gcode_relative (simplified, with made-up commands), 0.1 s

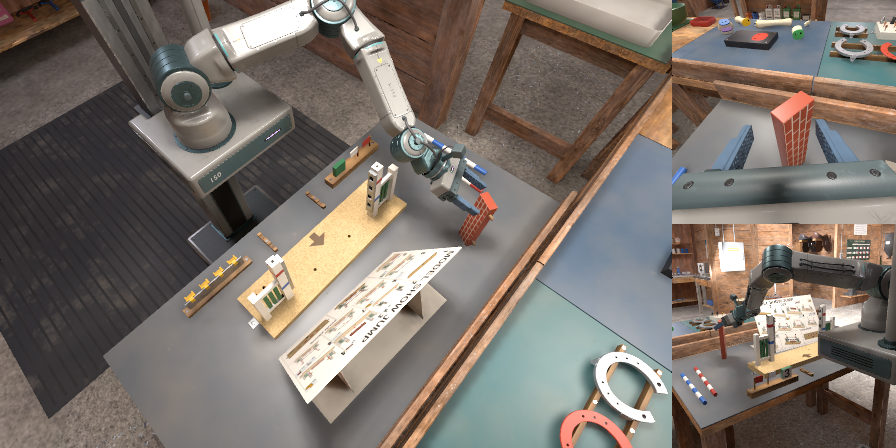R 714 341 941, 82 29 -49, 34 -94 1, 74. Base. Camera 813 -242 1686, -36 34 -87, 73 69 -3

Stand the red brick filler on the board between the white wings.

G91 G1 X-1.7 Y3.3 Z-13.2 A0.5 B-0.3 C-4.0 S74.2
